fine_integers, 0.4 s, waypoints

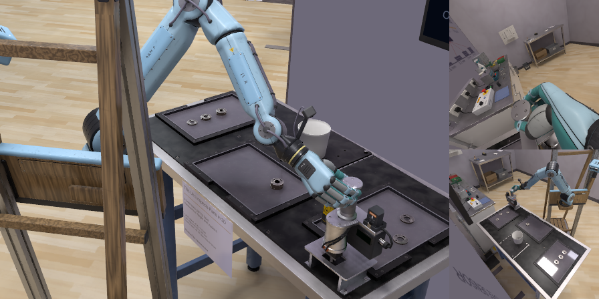R 60 -714 259, 22 -83 -50, -97 -22 -5, 28, tips 14 25 124, 20 67 125, 4 69 125, -13 67 121, -28 65 110. Camera -1079 -591 1014, 85 14 -51, 16 -99 1
5952,-71428,25876,17871,-14681,10759,2830,1386,2469,12413,1990,6652,12520,388,6947,12479,-1299,6727,12142,-2762,6517,10966

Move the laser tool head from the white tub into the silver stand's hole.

5798,-71334,25765,17891,-14318,10827,1335,2101,5387,11393,1985,5056,12025,390,6130,12176,-1259,6387,12104,-2756,6510,10967
